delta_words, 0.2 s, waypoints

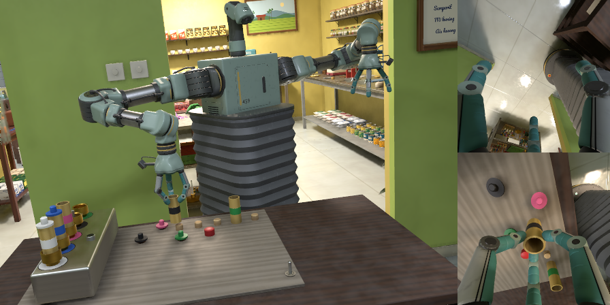R -220 443 1293, 0 100 0, 69 0 73, 29, tips 0 -22 146, 21 12 146, -19 10 146. L 554 224 1756, 0 100 0, -36 0 -93, 142, tips 0 82 147, 71 -41 147, -71 -41 147. Base. Camera 561, -2 23 97, 100 10 0

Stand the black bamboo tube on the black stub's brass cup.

R left 39 up 38 near 14 cw 7 close 15t500512495i485491493m516491492 L right 0 tipaway 0 B500500500
